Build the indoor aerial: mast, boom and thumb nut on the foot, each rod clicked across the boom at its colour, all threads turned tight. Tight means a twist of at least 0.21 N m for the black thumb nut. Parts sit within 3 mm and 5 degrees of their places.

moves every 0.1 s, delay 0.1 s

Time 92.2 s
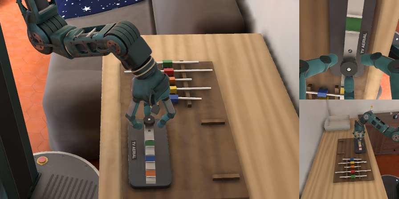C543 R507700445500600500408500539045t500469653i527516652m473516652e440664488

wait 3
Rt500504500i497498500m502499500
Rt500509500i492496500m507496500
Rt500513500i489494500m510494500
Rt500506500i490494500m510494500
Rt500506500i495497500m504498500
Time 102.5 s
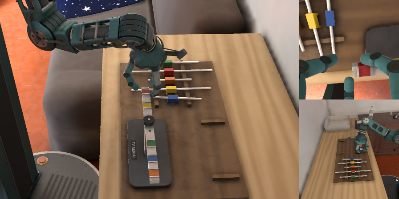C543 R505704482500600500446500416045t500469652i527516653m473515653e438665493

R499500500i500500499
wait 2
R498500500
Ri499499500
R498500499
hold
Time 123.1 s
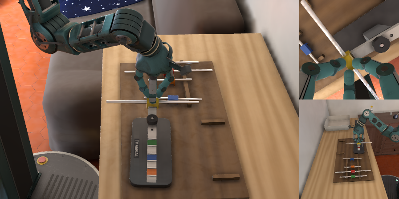C543 R509694463501600497411500455011t500486652i512507653m488507653e442664488

Rt500505500i495497499m505497499
Rt500505500i495497499m505497499
Rt500505500i496498500m504498500
R500501500t500501499i497499499m503499499
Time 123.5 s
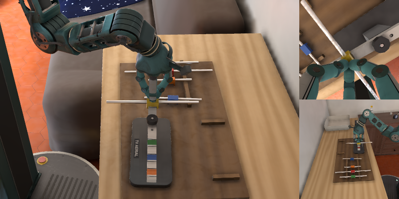C543 R509694463501600497411500455001t500491653i507504653m493504653e442664488

R500503500t500505498i493496497m507496497
R500506500i493496496m507496496
R500507500
R500510500
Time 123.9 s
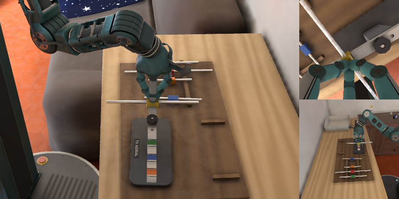C543 R509695463501600497411500455000t500492653i507504653m493504653e441664488

R500512500t500506497i492495496m508495496
R500515500t500509495i488493493m512493493
R500517500t500510495i486492492m514492492
R501516500t500510495
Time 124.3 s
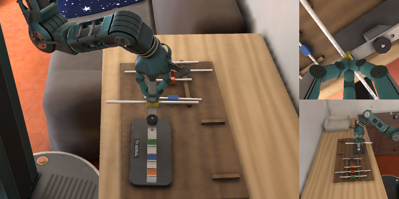C543 R509696463503600497411501455000t500493653i507504653m494504653e441664489

R501512500
R501507500
R501500500
R501493500
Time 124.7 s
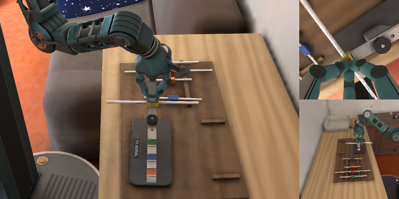C543 R509696463502600497411501455000t500493653i506504653m494504653e441664488

R500492500
hold
hold
hold
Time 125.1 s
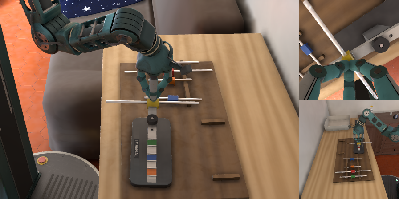C543 R509694463501600498411500455000t500493653i506504653m494503653e442664488

R503492506499499500500t500509495i487493492m513493492
R506486514498499501500t500502497i495497495m505497495
R511489529497498501500t500488499i509505498m491505498
R513499541497497501500t500479500i518511500m482511500
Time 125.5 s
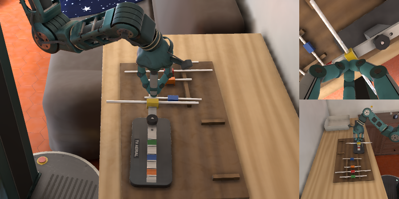C543 R510691465501600496411499454000t500492653i506504653m494504653e443663489

R514508549498497501500t500480501i518510501m482511501
R515514550498497500500
R514518549498497500500t500496500
R514521548
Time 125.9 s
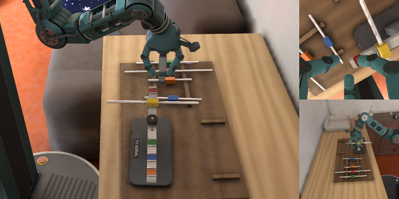C543 R516693484500600492413496450038t500472653i523513653m477513653e443664495

R513523547499498500500
R512526546498497500500
R511530543498497500500
R510533538498498499500
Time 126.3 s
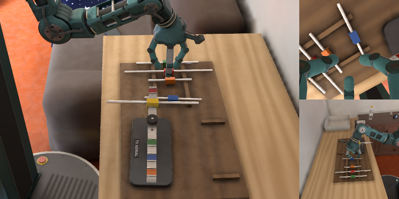C543 R521702503499599489415494448041t500471652i525514653m475515653e443664501

R507530526498498499500
R503524514498498499500
R501514505
hold
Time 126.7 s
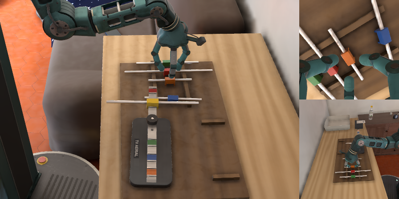C543 R524715515500599486417492445042t500471652i525514653m475515653e444664505

hold
hold
R501507501498501500500
R501514501497501499500
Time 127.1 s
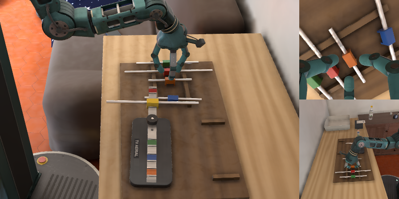C543 R524716515501599486417493445042t500471652i525514653m475515653e444664505

R500517501
R499514500
R500508499
R500503499
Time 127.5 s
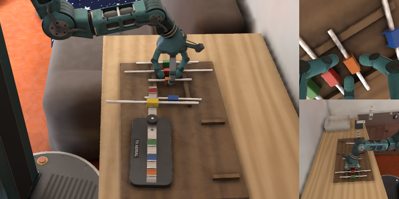C543 R524722516501599483416492446042t500471652i525514653m475515653e443664505

hold
Rt500503500i497498500m503498500
Rt500505500i495497500m505497500
Rt500505500
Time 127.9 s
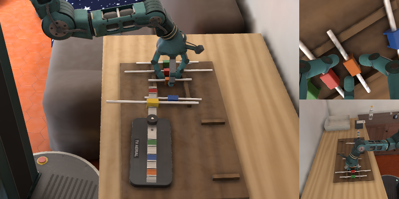C543 R524723516501599483416492446039t500472652i524514653m476514653e443664505

Rt500505500i495497500m505497500
Rt500505500i495497500m505497500
Rt500505500i495497500m505497500
Rt500505500i497498499m505497499
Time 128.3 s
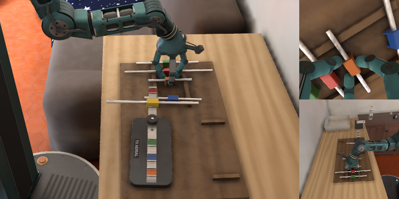C543 R524722515501599483416492446026t500478653i519511653m481511653e443664505

Rt500502499i495497498m504498498
Rt500505497i491495495m508496496
Rt500507496i486492493m510494494
Rt500508496
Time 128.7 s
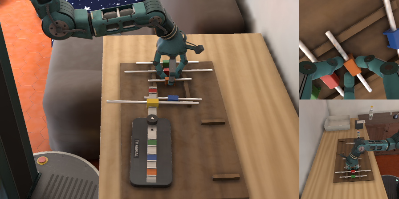C543 R524723516501599483416492446023t500480652i518510653m484509652e443664505

R500498500t500507497
R500496500i488493494m507496497
R500494500
R500493500
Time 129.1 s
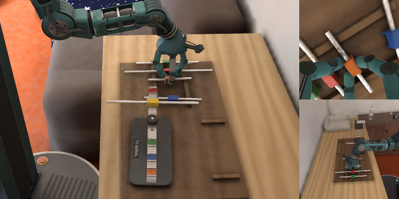C543 R524721516501599483416492446021t500481651i518510653m485509651e443664505

R500495500
hold
Ri488492493m507497497
hold
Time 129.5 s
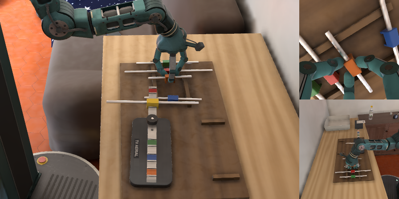C543 R524720516501599483416492446021t500481651i518510653m485509651e443664505

R500498500
R500487497i488492494m507497497
R500475491501500501500i488491494m507498497
R498466479502501501500i488491493m507498497
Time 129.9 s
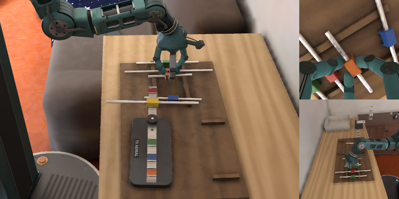C543 R524716515501599483416492446021t500481651i518510652m485509651e443664505

R497462467502502501500i488491493m507498497
R496465458502502502500i488491493m507498497
R496470453i488491494m507498498
R495475450501501501500i488491494m507498498
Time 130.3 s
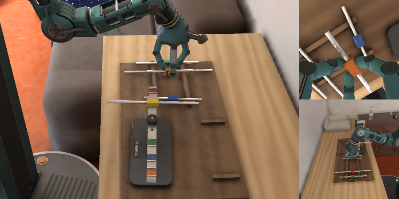C543 R523702501499599486415492447021t500481651i518510652m485509651e445664501

R494478449501502501500i488491493m507498497
R494481448i488491494m507498497
R494483447500502501500i488491494m507498497
R493485447500502500500t501506497i488491493m507499497
